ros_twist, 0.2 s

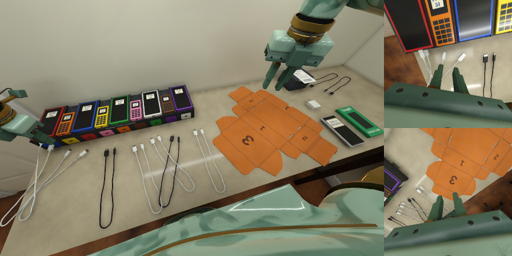R 408 -328 1032, 0 0 -100, -50 -87 0, 24. L 519 404 879, 2 0 -100, -42 -91 -1, 24. Base. Camera 175 -20 1266, 54 -16 -83, -28 -96 0

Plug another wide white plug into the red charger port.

right_twist: {linear: {x: 0.000, y: 0.000, z: 0.000}, angular: {x: 0.00, y: 0.00, z: 0.00}}
right_gripper: {position: 0.024}
left_twist: {linear: {x: -0.036, y: -0.139, z: -0.103}, angular: {x: 0.01, y: 0.00, z: -1.01}}
left_gripper: {position: 0.024}
cmd_vel: {linear: {x: 0.000, y: 0.000}, angular: {z: 0.00}}
